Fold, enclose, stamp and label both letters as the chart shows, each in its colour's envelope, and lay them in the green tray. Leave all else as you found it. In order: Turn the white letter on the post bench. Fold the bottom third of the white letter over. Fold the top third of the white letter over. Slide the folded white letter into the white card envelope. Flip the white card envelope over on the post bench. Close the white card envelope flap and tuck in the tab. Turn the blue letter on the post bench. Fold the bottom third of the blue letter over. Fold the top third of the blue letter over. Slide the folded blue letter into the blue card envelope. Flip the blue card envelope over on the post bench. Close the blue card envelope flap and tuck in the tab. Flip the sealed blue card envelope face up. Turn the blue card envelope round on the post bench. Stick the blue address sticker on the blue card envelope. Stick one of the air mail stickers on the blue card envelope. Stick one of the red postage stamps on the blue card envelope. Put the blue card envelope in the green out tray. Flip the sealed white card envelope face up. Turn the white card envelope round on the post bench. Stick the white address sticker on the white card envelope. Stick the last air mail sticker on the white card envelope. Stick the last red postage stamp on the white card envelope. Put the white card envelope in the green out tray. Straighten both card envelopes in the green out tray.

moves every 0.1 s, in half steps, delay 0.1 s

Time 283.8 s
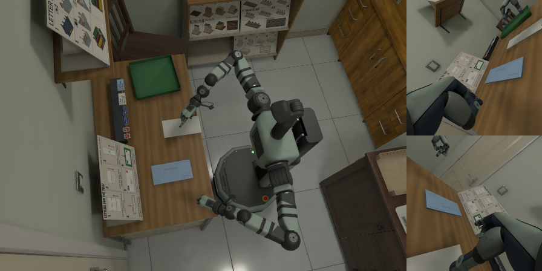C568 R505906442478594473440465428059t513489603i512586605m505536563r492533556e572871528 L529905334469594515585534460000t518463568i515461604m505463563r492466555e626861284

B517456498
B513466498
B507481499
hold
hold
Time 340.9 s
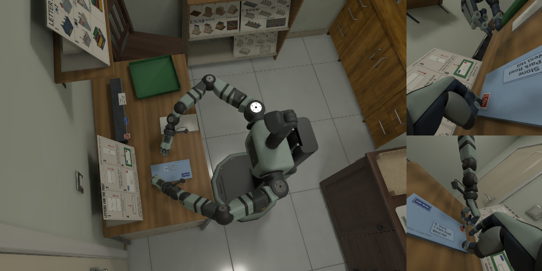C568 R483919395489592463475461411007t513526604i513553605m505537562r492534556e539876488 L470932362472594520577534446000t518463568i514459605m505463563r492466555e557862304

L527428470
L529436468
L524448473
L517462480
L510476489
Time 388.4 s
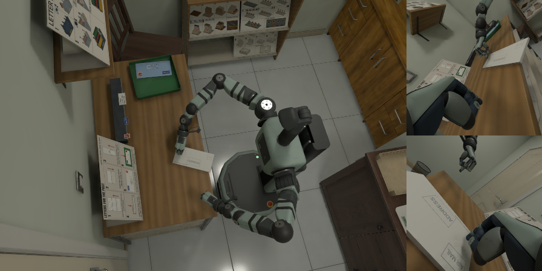C568 R502933400493594467480466408000t518537567i514540605m505536562r492533555e552879491 L539919343478596516576527441000t518463567i514460605m505463562r492467556e609833289

L514498599
L513498601502502502500
L513498601
L513496601502500502500
L513498601
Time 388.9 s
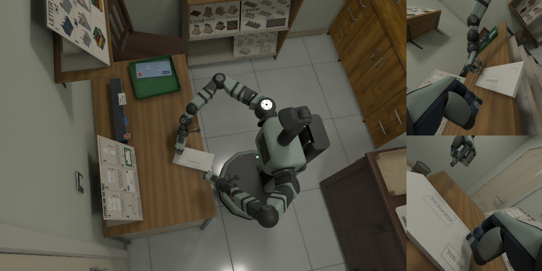C568 R502933400493594467480466408000t518537567i514540605m505536562r492533555e552878491 L542919370478596517576528441000t518463567i514460605m505463562r492467556e593827305

L513502601502500500500
L515510601
L514522595502500502500
L513536589502500502500
L512542583
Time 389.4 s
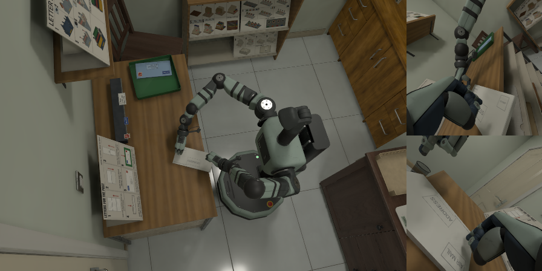C568 R502933401493594466480466408000t518537567i514540605m505536562r492533555e552878491 L545924396477596517576529441000t518463567i514460605m505463562r492467556e580825334

R502498498 L511538572
L510530554502500500500
L507518535
L506508515
hold
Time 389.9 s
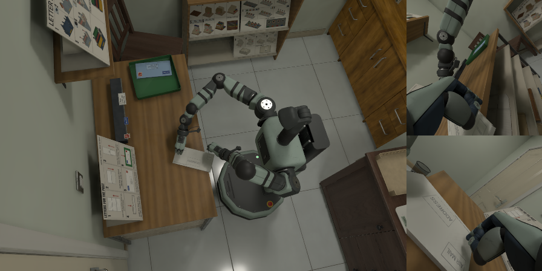C568 R502933401493594466480466408000t518537567i514540605m505536562r492533555e552878491 L547931409477596518575529441000t518463567i514460605m505463562r492467556e575831350

hold
hold
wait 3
L501498496
hold
hold
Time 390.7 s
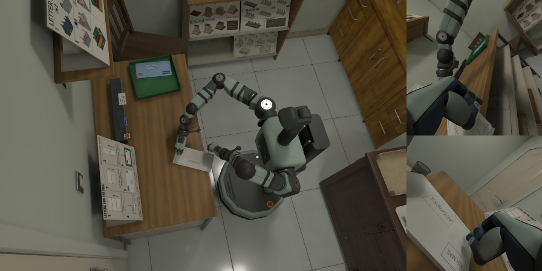C568 R502933401493594466480466408000t518537567i514540605m505536562r492533555e552878491 L547931409477596518575529441000t518463567i514460605m505463562r492467556e575831350

L504502499
R502506498 L505510497
R502514498 L505520495
R502522498 L503528494
R500524498e497520493 L503530492e479534493
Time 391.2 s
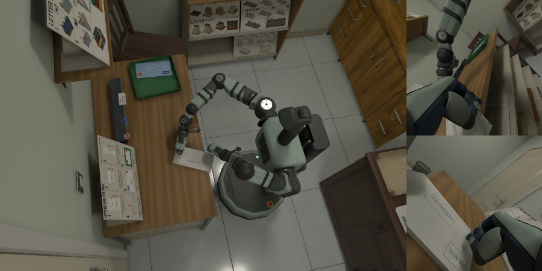C568 R502935401493594466480466408000t518537567i514540605m505536562r492533555e552880491 L547934408477596518576529441000t518463567i514460605m505463562r492467556e572834350

R500518498 L503520490
R502510498 L501506490
L500500488
R502512500 L498500488
R500512500 L495500479
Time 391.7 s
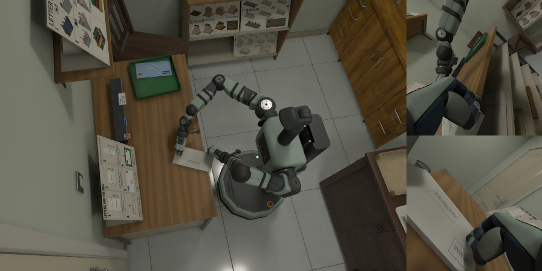C568 R501937400492594466481465408000t518537567i515539604m505536562r492533555e552881490 L547938406477596518575529441000t518463567i514460605m505463562r492467556e570837347

R494510501 L492500471
R488510500 L488500462
R482510499 L483500453
R480510501 L478500446
R482510501 L476500442
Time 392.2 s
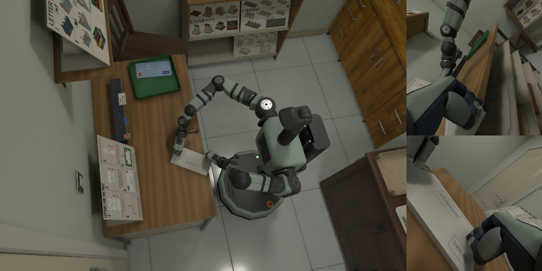C568 R499937400492594465481465408000t518537567i514541605m505536562r492533555e551881489 L544938398477596518576529441000t518463567i514460605m505463562r492467556e570838339

R484510502 L473500437498500502500
R486510500 L468500432498500502500i500499500
R486510498 L453500420i499496502
R488510496i500498499 L453502420i499497501e518510436
R496508497 L455502423e516510446
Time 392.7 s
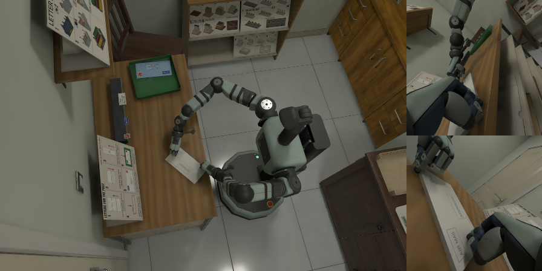C568 R493937400492593465481465409000t518537567i514543605m505536562r492533555e549881485 L535938380477596518575529441000t518463568i515463603m505463562r492467556e574839320

L454502428i499496501e514510458
R507510497i501496499 L453502434i499497501e509510469
R507510495i501495499 L449502438e506512475
R509508491i501494498 L446502441i499497501
R511508492i501495498 L447502446
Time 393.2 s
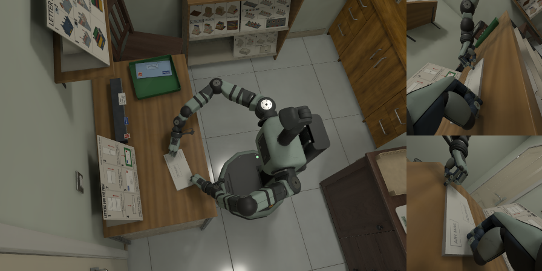C568 R493937399492594466480465409000t518537567i514544606m505536562r492533555e548881484 L521937362477596518575530441000t518463568i515461604m505463562r492467556e577842311

R516508490i501493498 L445502449i500498501
R518510489 L444502455i499497501
R520510487i501494498 L443502463
R522510485i501493497 L442502467i499497501
R525510483 L443500473
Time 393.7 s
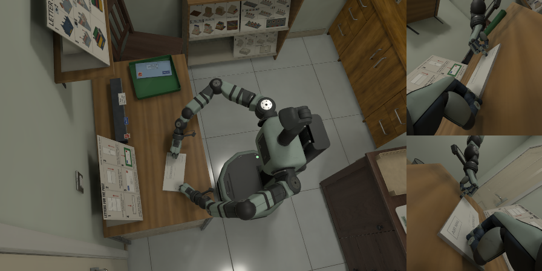C568 R496937396492594466480465408000t518537567i514541605m505536562r492533555e548881484 L508938351477596518575530441000t518463568i514460605m505463562r492467556e576846310

R525510483i501495498 L444500480
R525512481 L444500486
R525512480i500499499 L449500492
R520512487 L468500497
Ri500501500
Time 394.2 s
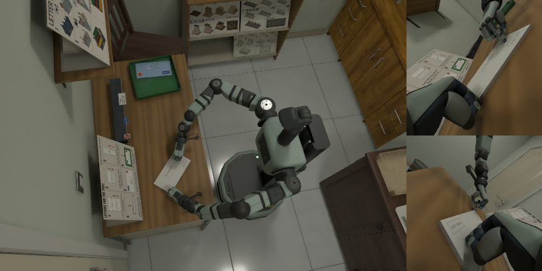C568 R500937391492594466480465409000t518537567i515535602m505536562r492533555e548882484 L492938346477596518575529441000t518463568i514460605m505463562r492467556e572854312

Li499496501
hold
R508512499 L498500500
R516512490i500499500 L480500501i499496501
R523512481 L462500500
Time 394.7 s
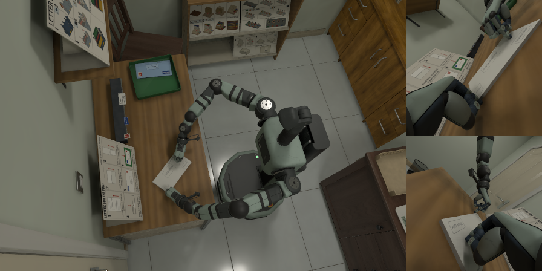C568 R502937389492594466480465408000t518537567i515535602m505536562r492533555e548882484 L489938346477596518575529441000t518463567i515461604m505463562r492467556e570856313

R526512474i500499499e498516490 L452500507
R526512472 L454500513i499494501
R524512473 L459500516
R522510475 L465500519
R518510474 L468500522i499493502
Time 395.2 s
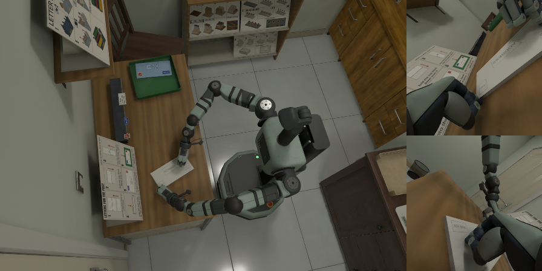C568 R506937383492594466480465408000t518537567i516530599m505536562r492533555e547883481 L477938349477596518575529441000t518463567i515460604m505463562r492467556e566865319

R514510474i499503502 L472500524
R512510475 L474500522
R511510479 L479500519i499496501
R511510483 L485500516
R510510487 L493496509i500498500
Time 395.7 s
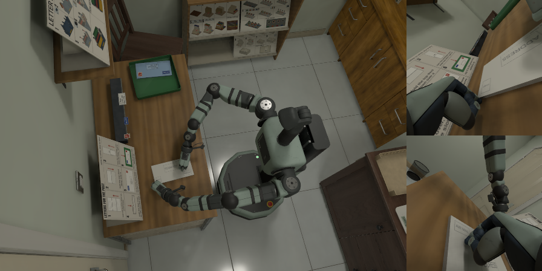C568 R508937377492594466480465408000t518537567i517528598m505536562r492533555e545883477 L470938355477596518575529441000t518463568i514457605m505463562r492467556e563873325

R507510493 L499486496i500498500
R507506497i499506504 L505472482
R506494499i499507504 L514446476
R506478501i498508504 L528432476500498500500i499500500
R504460515500504500500i499506503 L551440471500496502500i500501500
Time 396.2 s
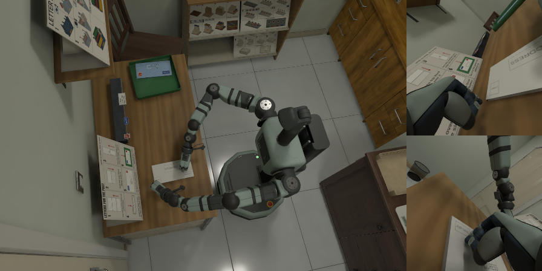C568 R509936376493594467480466408000t518537567i516533601m505536562r492533555e545883477 L471930352477596518575529441000t518463568i514459605m505463562r492467556e564867323

R507450535500510500500i499506503 L576458467500494502500
R511452560500516500500 L588468465502492500500e550420451
R513454577500520500500 L590472465502492500500
R512458585500522500500e544488569 L588476465500494500500
R511460587500522500500 L586474464500494500500
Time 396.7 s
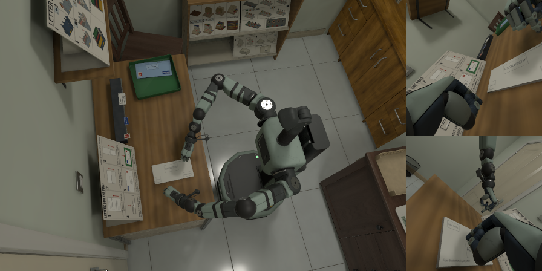C568 R511924391488594468468466411000t518537567i515540604m505536562r492533555e551877489 L492920342474595517579531447000t518463568i514460605m505463562r492467556e576843311

R511462587500522500500 L586474464502494500500
R512458585500522500500 L587474462502492500500
R512458585500522500500 L587474462502492500500
R512460585500522500500 L587472462500494502500
R512462581500520500500 L587474462500494502500
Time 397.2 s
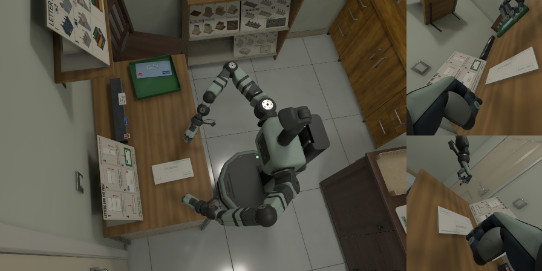C568 R513912417481594471449465421000t518537567i515540604m505536562r492533555e571872510 L517912331471594516582533453000t518463568i514460605m505463562r492467556e599827300

R509466572500518500500 L587474462500492500500
R508474554500514498500 L580476465502494500500
R505484535500510498500 L573478468502494500500
R502492516 L556484476
L537488483
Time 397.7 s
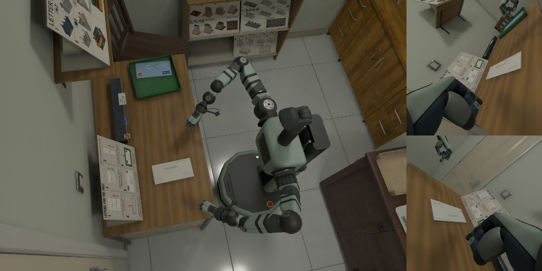C568 R515906430478594473440466428000t518537567i515540604m505536562r492533555e582871516 L537906323469594515584535459000t518463568i514460605m505463562r492467556e620821294

R500498500 L517494492500498500500
L507498497
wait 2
Ri500499500
Rt500500507i499506502
Rt498493525i498522504
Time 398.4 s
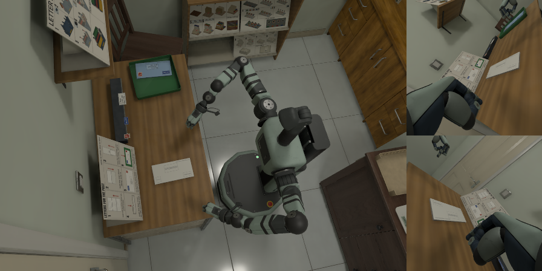C568 R515906430478594473440466428000t518537567i515540604m505536562r492533555e582871516 L539905322469594515585535459000t518463568i514460605m505463562r492467556e623821294

Rt496473536i498537502
Rt495457529i499538499
Rt497460515i500531496
Rt498474501
Rt500488498
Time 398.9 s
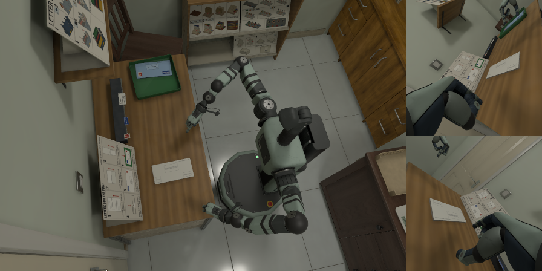C568 R515906430478594473440466428045t513501605i513581606m505536562r492533555e582871516 L539905322469594515585535459000t518463568i514460605m505463562r492467556e623821294

hold
hold
B501500500
B510498500
B523495499
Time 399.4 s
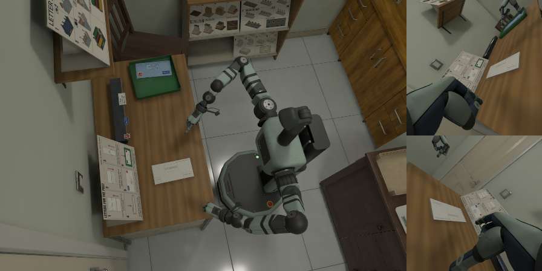C568 R515906430478594473440466428061t513490603i513589604m505536562r492533555e581871516 L539905322469594515585535459000t518463568i514460605m505463562r492467556e623821294

B533493499
B534493499
B527495500
B513497500
hold
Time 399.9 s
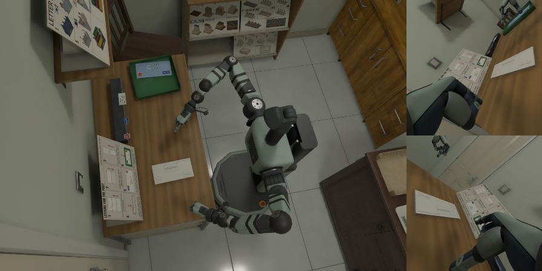C568 R498907430479594473439466428061t513489603i513589604m505536562r492533555e566871516 L522906322470594515585534459000t518463568i514460605m505463562r492467556e607821294

hold
L506498499500500500500
hold
hold
hold
